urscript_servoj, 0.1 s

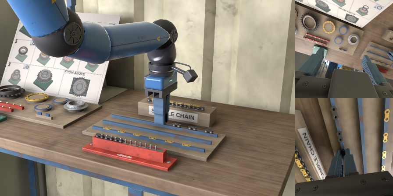R joints 23 23 65 0 -88 -103, 536 -410 33, 0 -1 -100, -98 17 0, 10. L joints -28 50 65 0 -115 28, 616 -67 294, 0 0 -100, 0 -100 0, 94. Torso joints 806. Base. Camera -433 -676 420, 91 29 -31, 30 -95 0
servoj([0.4022, 0.4074, 1.1393, -0.0037, -1.5418, -1.7979]) # right
rq_move(229) # right
servoj([-0.4855, 0.8778, 1.1303, 0.0000, -2.0083, 0.4857]) # left
rq_move(0) # left
set_torso([0.806])
set_base([0.000, 0.000, 0.0000])

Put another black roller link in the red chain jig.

servoj([0.4022, 0.4062, 1.1514, -0.0037, -1.5528, -1.7979]) # right
rq_move(239) # right
